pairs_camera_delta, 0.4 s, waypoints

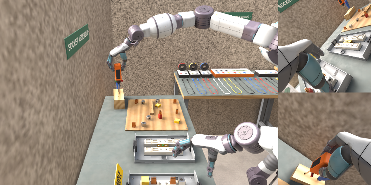R -139 -158 1490, -2 88 47, -100 0 -5, 37, tips 19 29 153, 33 85 154, 9 87 155. L 212 273 900, -30 84 45, 80 47 -36, 119, tips 22 14 152, 30 -130 154, 6 -130 154. Base. Camera 1592, -1 -91 -41

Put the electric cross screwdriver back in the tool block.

R: position x=-2 y=+8 z=+1 rotation rx=+0.1 ry=+1.2 rz=+1.1 grip=-16 thumb thumb_x=+0 thumb_y=+18 thumb_z=-4 index index_x=+0 index_y=-8 index_z=-2 middle middle_x=-1 middle_y=-10 middle_z=-3 | L: position x=+0 y=+0 z=+0 index index_x=+0 index_y=+0 index_z=+0 middle middle_x=+0 middle_y=+0 middle_z=+0 | base forward=+1 left=-1 turn_left=+0.0
